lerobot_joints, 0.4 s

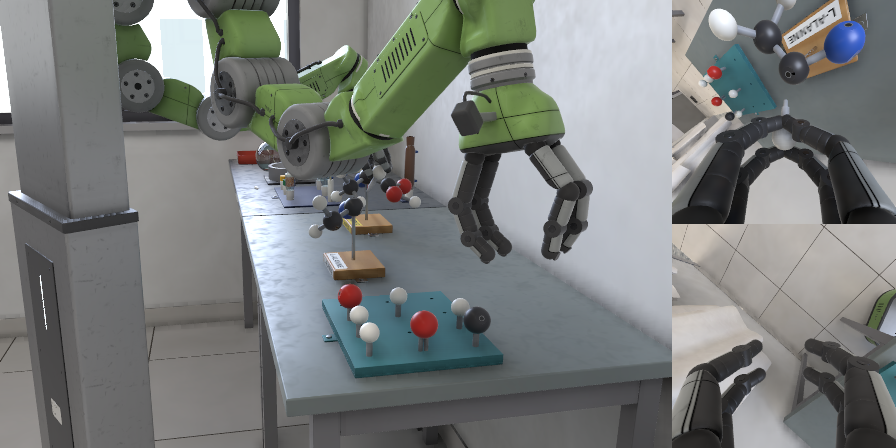R joints 92 18 42 72 73 -162 -120, 65 -728 265, -1 -25 -97, -20 95 -24, 46, tips 18 -31 147, 18 31 146, -18 30 146, -18 -30 146. L joints -19 5 51 59 88 -137 -62, 488 -94 201, -14 -56 -82, 80 43 -42, 0, tips 20 3 144, 18 -7 145, -18 -4 144, -18 6 144. Torso joints 756. Base. Camera -464 -1068 444, 63 73 -26, 76 -65 0
{"right_j1.pos": 91.8, "right_j2.pos": 18.1, "right_j3.pos": 42.0, "right_j4.pos": 71.8, "right_j5.pos": 72.6, "right_j6.pos": -162.3, "right_j7.pos": -120.4, "right_grip.pos": 37, "right_thumb_x.pos": 18.4, "right_thumb_y.pos": -31.2, "right_thumb_z.pos": 146.8, "right_index_x.pos": 18.4, "right_index_y.pos": 31.0, "right_index_z.pos": 146.3, "right_middle_x.pos": -18.4, "right_middle_y.pos": 30.2, "right_middle_z.pos": 146.1, "right_ring_x.pos": -18.4, "right_ring_y.pos": -30.2, "right_ring_z.pos": 146.1, "left_j1.pos": -18.8, "left_j2.pos": 4.6, "left_j3.pos": 51.2, "left_j4.pos": 58.9, "left_j5.pos": 88.2, "left_j6.pos": -136.5, "left_j7.pos": -62.5, "left_grip.pos": 0, "left_thumb_x.pos": 19.9, "left_thumb_y.pos": 2.6, "left_thumb_z.pos": 144.4, "left_index_x.pos": 18.4, "left_index_y.pos": -6.5, "left_index_z.pos": 144.8, "left_middle_x.pos": -18.4, "left_middle_y.pos": -4.3, "left_middle_z.pos": 144.0, "left_ring_x.pos": -18.4, "left_ring_y.pos": 5.6, "left_ring_z.pos": 144.0, "t1.pos": 756.4, "forward.pos": 0.0, "left.pos": 0.0, "turn_left.pos": 0.0}

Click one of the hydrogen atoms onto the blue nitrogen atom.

{"right_j1.pos": 91.9, "right_j2.pos": 18.0, "right_j3.pos": 42.2, "right_j4.pos": 71.7, "right_j5.pos": 72.8, "right_j6.pos": -162.4, "right_j7.pos": -120.4, "right_grip.pos": 37, "right_thumb_x.pos": 18.4, "right_thumb_y.pos": -31.4, "right_thumb_z.pos": 146.8, "right_index_x.pos": 18.4, "right_index_y.pos": 31.8, "right_index_z.pos": 146.7, "right_middle_x.pos": -18.4, "right_middle_y.pos": 30.9, "right_middle_z.pos": 145.7, "right_ring_x.pos": -18.4, "right_ring_y.pos": -30.9, "right_ring_z.pos": 145.7, "left_j1.pos": -11.0, "left_j2.pos": 34.5, "left_j3.pos": 35.9, "left_j4.pos": 25.6, "left_j5.pos": 91.9, "left_j6.pos": -140.7, "left_j7.pos": -52.2, "left_grip.pos": 0, "left_thumb_x.pos": 17.9, "left_thumb_y.pos": -20.2, "left_thumb_z.pos": 129.4, "left_index_x.pos": 18.4, "left_index_y.pos": 29.4, "left_index_z.pos": 119.8, "left_middle_x.pos": -18.4, "left_middle_y.pos": 28.6, "left_middle_z.pos": 120.2, "left_ring_x.pos": -18.4, "left_ring_y.pos": -28.3, "left_ring_z.pos": 120.1, "t1.pos": 756.4, "forward.pos": -0.1, "left.pos": -0.1, "turn_left.pos": 0.0}
